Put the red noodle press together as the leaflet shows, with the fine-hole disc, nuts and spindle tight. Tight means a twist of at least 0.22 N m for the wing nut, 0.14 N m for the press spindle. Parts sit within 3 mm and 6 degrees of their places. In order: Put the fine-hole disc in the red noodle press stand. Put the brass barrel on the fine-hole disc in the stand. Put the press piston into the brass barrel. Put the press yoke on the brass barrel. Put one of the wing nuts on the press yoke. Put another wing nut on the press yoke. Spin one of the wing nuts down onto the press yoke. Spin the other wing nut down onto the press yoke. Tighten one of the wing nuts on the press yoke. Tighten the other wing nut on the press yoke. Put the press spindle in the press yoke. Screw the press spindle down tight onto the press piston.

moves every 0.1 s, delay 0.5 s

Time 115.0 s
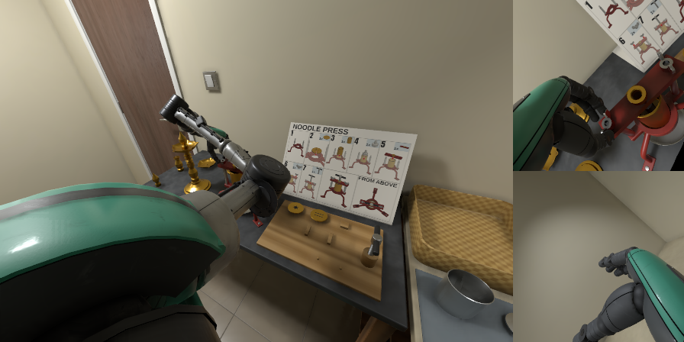C533 R635534191513488598597479485096t515488623i521606624m504606625r487607622l472604602e549608167 L462576396500600499424500435022t518472625i524434626m506436625r490460566l478460560e498558331 E552529

Lt488494497
L499499500500505500500e498492502
L499499501500517500500i500506498e492473506
L500499501500529500500t489494498i500506499e485459509
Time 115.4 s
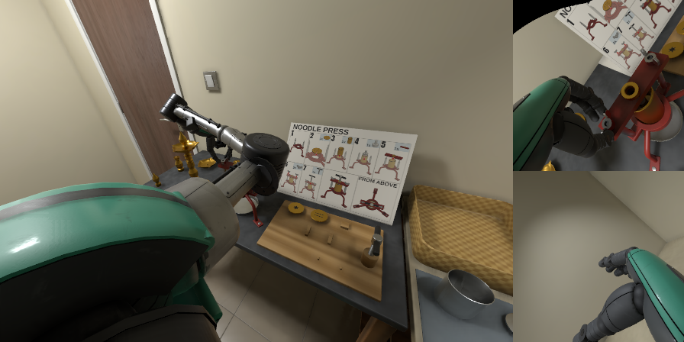C533 R635534191513488598596479485096t515488623i521606624m504606625r487607622l472604602e549608167 L463576396500600500415500447022t518472625i524434626m506436625r490460566l478460560e499546333 E552529

L500499501500536500500t490496498i500504499e479456509
L500499501500534500500t497495499i499503500m500502500l501500499e479467507
L500499501501521500500t499492498i499504499m500504499r500500497l501500498
L500499500500509500500m500503499l501500497
